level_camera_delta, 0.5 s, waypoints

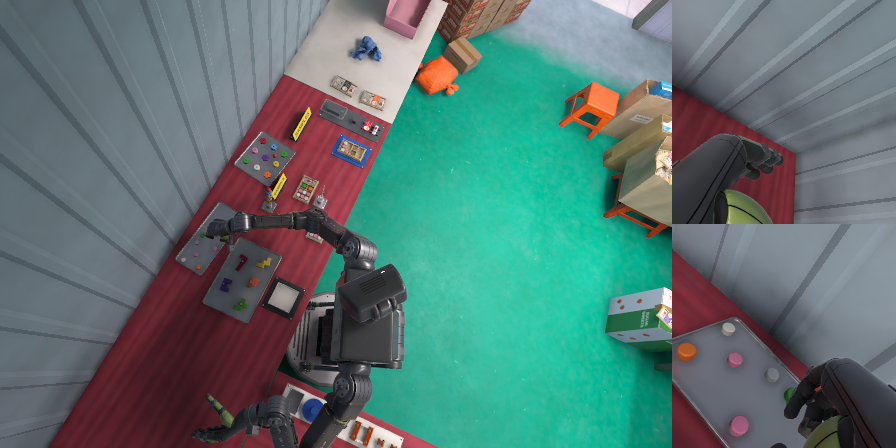R -268 1715 515, -7 99 -10, -98 -5 20, 12, tips 18 27 106, 18 66 108, 7 43 74, -9 40 66, -21 39 60. L -200 1337 -132, -90 18 39, 29 -42 86, 96, tips 15 12 123, 21 -106 124, 4 -106 125, -13 -107 122, -28 -104 102. Base. Camera 1761, 13 93 33, 99 -14 0

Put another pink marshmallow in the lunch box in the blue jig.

R491515479502500501500m500500499l500500500 L500500500500500500500
